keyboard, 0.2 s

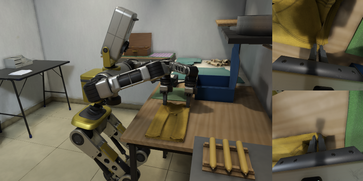R 160 530 1213, -3 99 -10, 32 11 94, 7. L 292 530 1163, -8 99 -9, 32 11 94, 8. Base. Camera 1307, -1 34 94, 100 4 0

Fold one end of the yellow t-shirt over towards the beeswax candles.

R> r4 s1 x1 L> r3 x2
